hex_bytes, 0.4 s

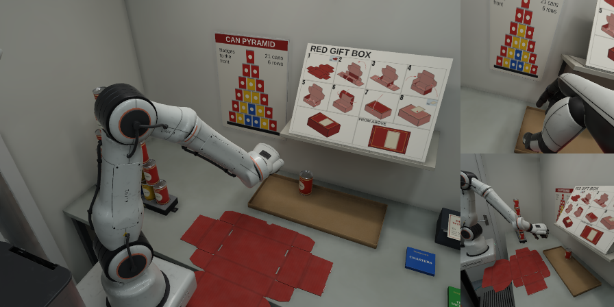R 33 804 1015, -19 88 44, 59 -26 77, 44, tips 21 21 176, 21 111 178, 9 62 105, -14 56 94, -30 55 85. Base. Camera 1011, -4 58 81, 100 6 0

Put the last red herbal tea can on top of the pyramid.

3D194D91E73C71492FAE0800800800800800800800800800800800800800800800800800800
